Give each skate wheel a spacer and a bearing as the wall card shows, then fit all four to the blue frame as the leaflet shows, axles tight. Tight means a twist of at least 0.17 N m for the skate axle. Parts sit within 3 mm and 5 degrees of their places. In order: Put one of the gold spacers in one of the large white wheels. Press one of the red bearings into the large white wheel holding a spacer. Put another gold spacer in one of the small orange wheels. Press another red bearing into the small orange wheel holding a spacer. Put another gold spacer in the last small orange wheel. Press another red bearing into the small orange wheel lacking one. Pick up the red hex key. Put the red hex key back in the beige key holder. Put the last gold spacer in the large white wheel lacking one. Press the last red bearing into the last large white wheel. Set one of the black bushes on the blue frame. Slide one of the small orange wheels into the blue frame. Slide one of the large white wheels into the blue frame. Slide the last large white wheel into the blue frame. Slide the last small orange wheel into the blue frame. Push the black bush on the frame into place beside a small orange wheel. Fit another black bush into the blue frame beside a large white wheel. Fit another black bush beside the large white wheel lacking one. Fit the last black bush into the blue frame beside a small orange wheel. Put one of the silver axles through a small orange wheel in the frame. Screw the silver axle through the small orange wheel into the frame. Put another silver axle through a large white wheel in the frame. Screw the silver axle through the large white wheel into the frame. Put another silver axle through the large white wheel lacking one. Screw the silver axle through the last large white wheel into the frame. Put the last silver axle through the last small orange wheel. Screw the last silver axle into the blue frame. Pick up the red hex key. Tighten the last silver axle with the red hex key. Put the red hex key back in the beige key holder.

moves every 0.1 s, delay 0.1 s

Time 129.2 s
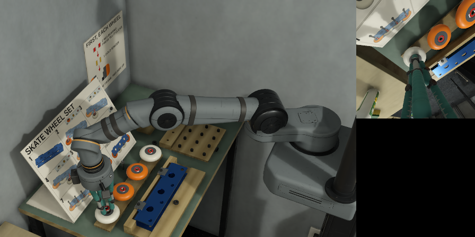C542 R450810493509600503537494593020e497715500

R500503499
R500503500
R500504500
R500504500
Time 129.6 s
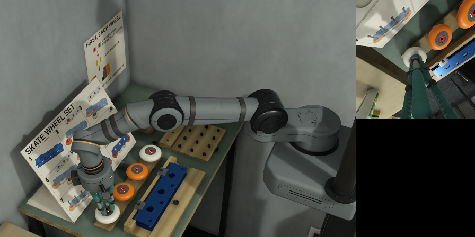C542 R450811493509600503537493593020e497716499

hold
hold
R500501500
R500500501
R500499501
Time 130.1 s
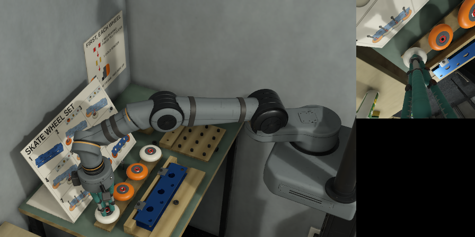C542 R450812493509600503537494593020e497716500

R500498500
R500498500
R500498500
R500500500
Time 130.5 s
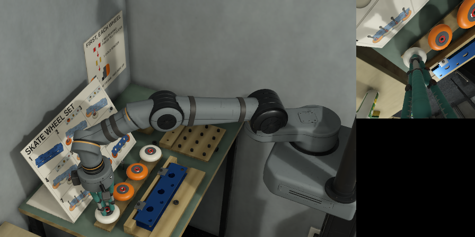C542 R450811493509600503537494593020e497715500

R500502500
R500503500
R499503500
hold
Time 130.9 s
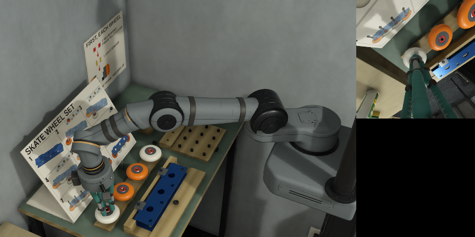C542 R450812493509600503537494593020e497716500

hold
R500501501
R500499501
hold
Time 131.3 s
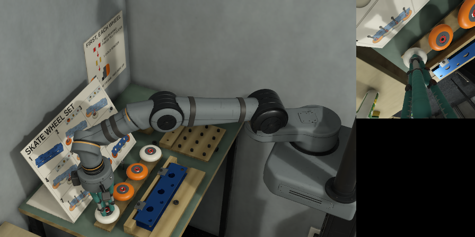C542 R449812493509600503537494593020e497716500

R500498500
hold
R500498499
R500500499
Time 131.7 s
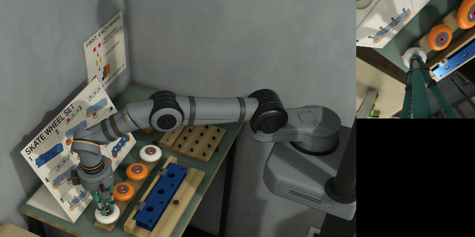C542 R449811494509600503537494593020e497716500

R500502500
R500503500
R499503500
R500502500
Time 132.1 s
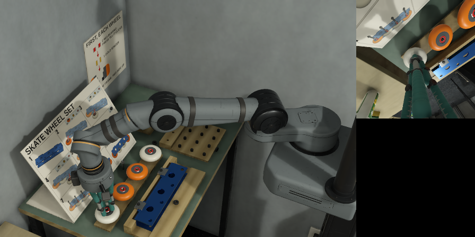C542 R449812493509600503537494593020e497716500

hold
hold
R500502500500500500510
R500502500500500500507
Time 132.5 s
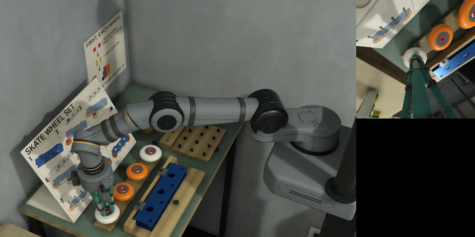C542 R449812493509600503537494592020e497716500

hold
hold
R500502500
R500500500499500505500
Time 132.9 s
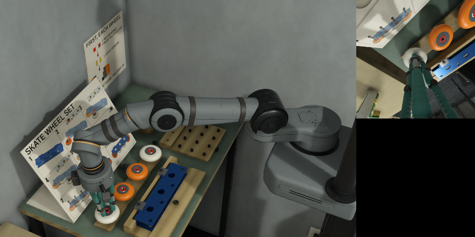C542 R449812493508600503538494592026e497716500

R501497501497500509490
R502497501497500506484
R501497501499500502500
R500500499
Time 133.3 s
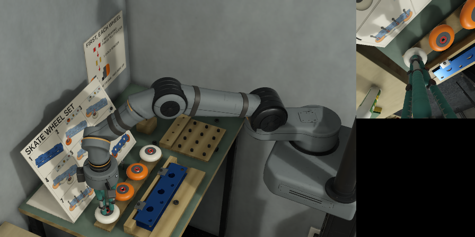C542 R450811494500600500538500593012e499706502

hold
R500503500
R500504500
R501507500
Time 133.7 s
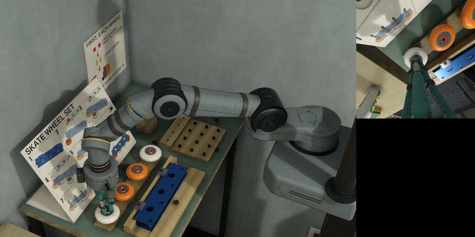C542 R450811493500600500538500593011e499706501

R500508500
R500510500
R500513500
R500514500
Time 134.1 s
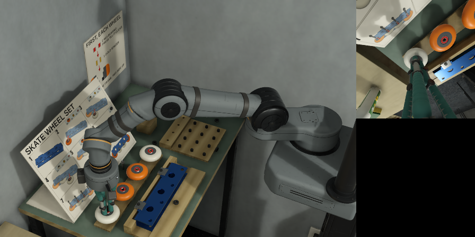C542 R450812493499600500538500593011e498707501

R500515500
hold
hold
R500509500
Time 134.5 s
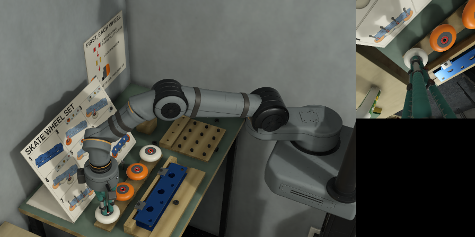C542 R450812493499600500538500593011e498708501

R500504500
R500500500
R502497500500501500515
R508492502500504501500
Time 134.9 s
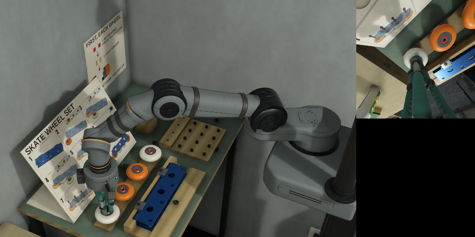C542 R450812493500600500538500593011e499707501

R515488505501507501500
R528490509501510501500
R540495511500511501500
R547498513500511501500
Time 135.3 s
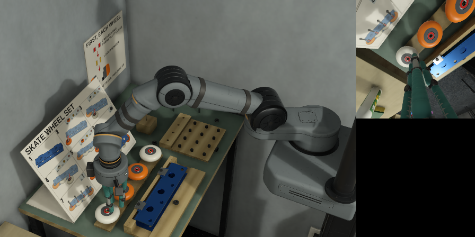C542 R459809496498600501549500587026e502697502

R549499514500511500500
R550499514501511500500
R549500514501511500500
R550500513500511500500
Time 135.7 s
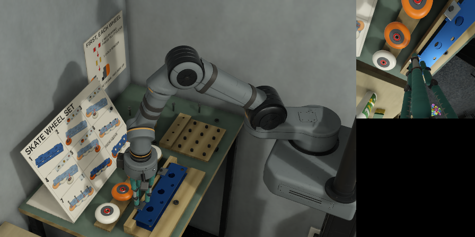C542 R479808502495600502562502578026e509683505

R547500514500510499500
R534500510501508499500
R520501505501506499500
R513502503501504499500
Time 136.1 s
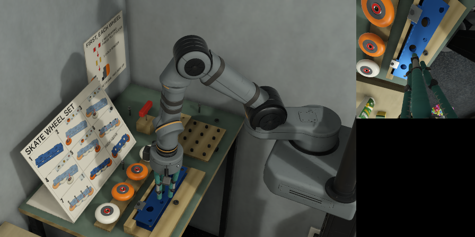C542 R496808507495600502572502569026e514677507

R513503504500504500500
R514502505500504501500
R516503504501505501500
R514506504501508501500
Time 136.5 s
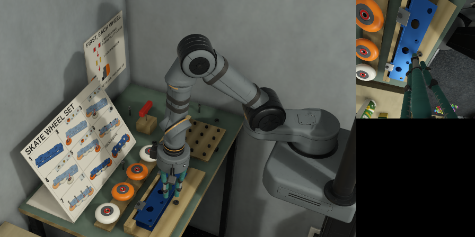C542 R501808508495600502576502565026e517677509

R514509504500509501500
R511507502499506501500
hold
hold
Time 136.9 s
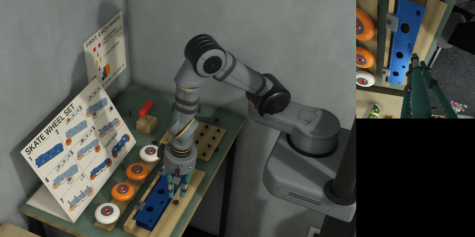C542 R505810510494600503582503557026e523679512

R500501499500500499500
R500500500
hold
hold
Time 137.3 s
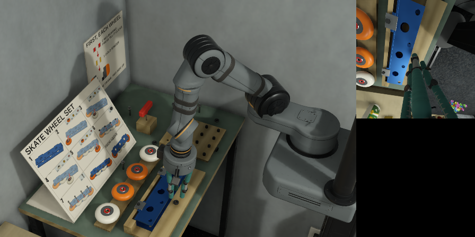C542 R505810509495600503582503557026e522679512

R500505499
R499510499
R499513499500501500500
R499513499
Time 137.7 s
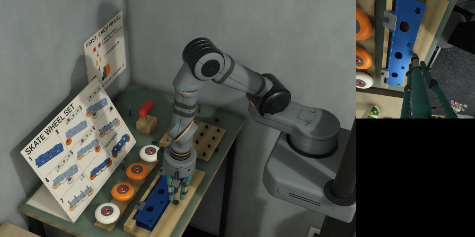C542 R505813509495600503582503557026e522681512

R500512499
R500511499500501500500
R500509499
R500506499499501501500
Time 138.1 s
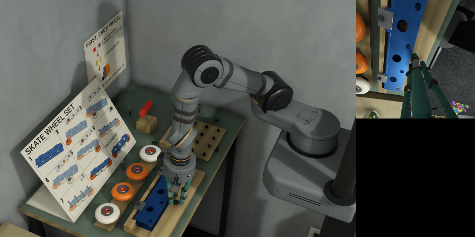C542 R505818508495600504583502556026e521687512

R500504499
R500502500500501500500
R500502500
hold
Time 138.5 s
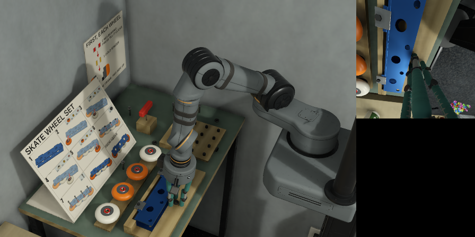C542 R505820508495600503584503555026e522689512

hold
hold
hold
hold
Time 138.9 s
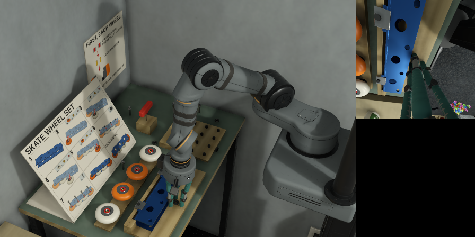C542 R505820508495600503584503555026e522689512

R499500500500500500474
R500500500
hold
hold
hold
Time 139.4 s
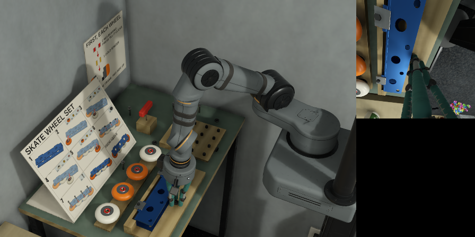C542 R505820508495600503584503555018e522689512

hold
hold
hold
R500495501
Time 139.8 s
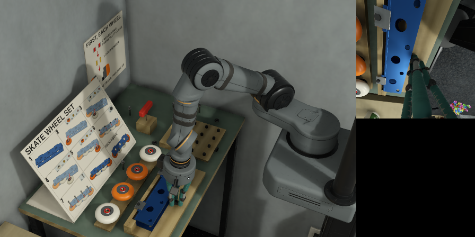C542 R505820508495600503584503555017e522689512

R500487502
R499478508
R499472518500499500500
R500475529
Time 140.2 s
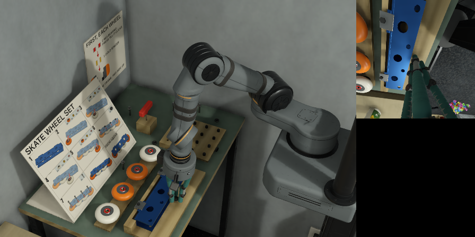C542 R505815510494600503584503555017e522684513

R501483540
R500491545500499499500
R499496546
R498500542
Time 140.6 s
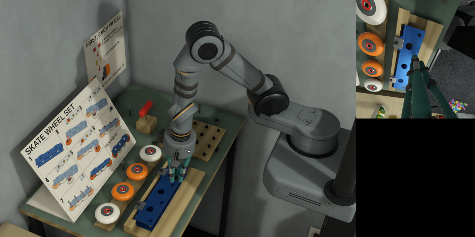C542 R505807523494600502583504556017e522676526

R498504538
R497507530501499500500
R498510518
R498509507
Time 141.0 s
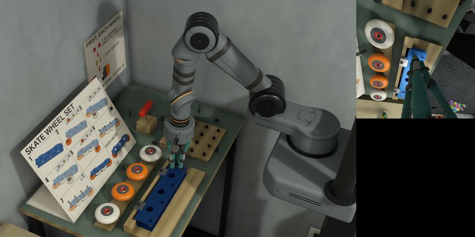C542 R505809542495600502582503557017e521677538

R499505502500500500500
hold
hold
hold
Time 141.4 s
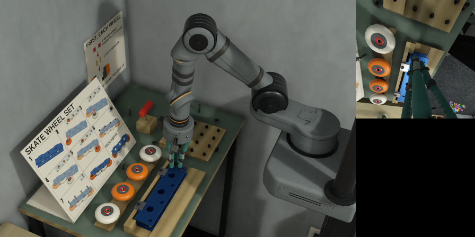C542 R504811543495600502582503557017e520680541

R500503500
R500506500
R500505500
R500503500
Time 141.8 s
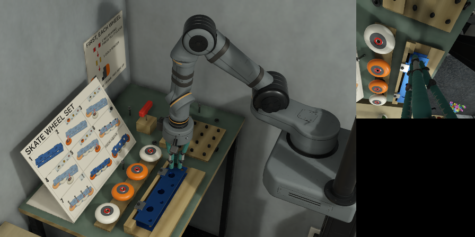C542 R504813543495600503582502557017e520681541

hold
R499502500500500500510
hold
R500501500
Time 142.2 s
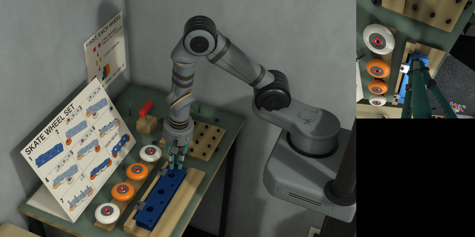C542 R504813543495600502582503557019e520682541

hold
R500500500500500500540
R499496500500500500540
R499492500500499500540
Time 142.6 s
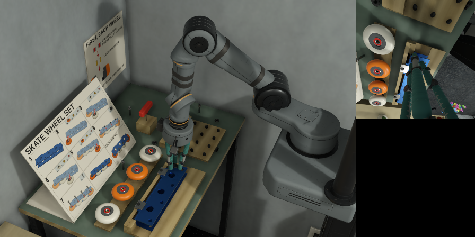C542 R504813544495600502582503557030e520682541

R497489499500499500540
R499490499500500500540
R498492499501500500500
R494494498501500499500
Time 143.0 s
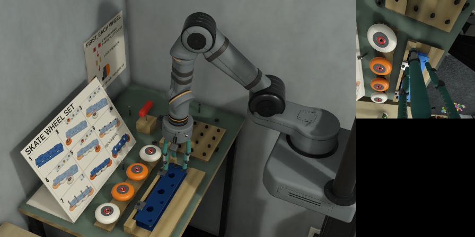C542 R503809543495600502582503557064e520678540

R490496494e499499493
R487497492499500499500e503500493
R489495489
R488494490
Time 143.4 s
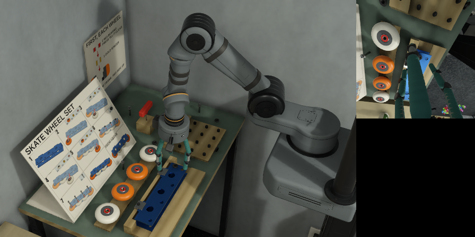C542 R500808542496600503582502557087e519678537

R486498491
R475500485
R464501478500500499500
R459501474
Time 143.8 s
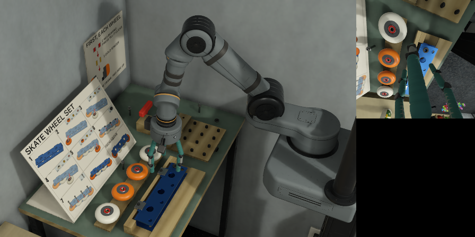C542 R493806537496600502582502557087e518678533

R458501474500500499500
R458502475499500499500
R460502476
R464503478
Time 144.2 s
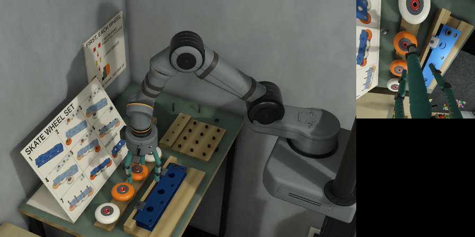C542 R475807525499600501582500557086e510686524

R469504481500500500500
R478506487
R487507492499500500500
R494505497
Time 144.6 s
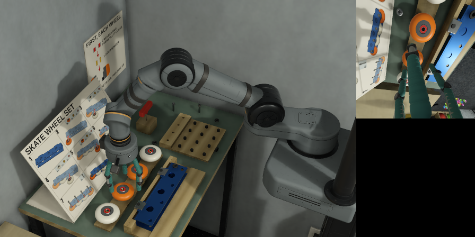C542 R462809517501600501582499557087e504694518

hold
hold
R500499500
hold
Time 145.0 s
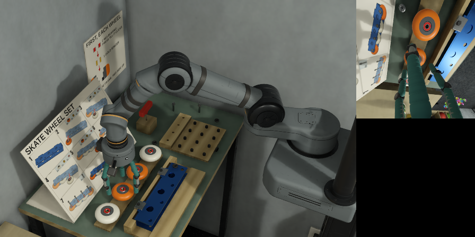C542 R460810516500600500582499557087e503696518

hold
hold
R501500500
hold
hold
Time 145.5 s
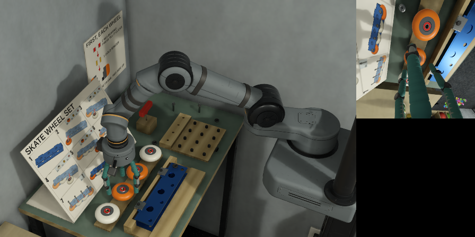C542 R461810516500600500582500557086e503696518

R500501500
R500505500
R499510500
R499512500
R499511500
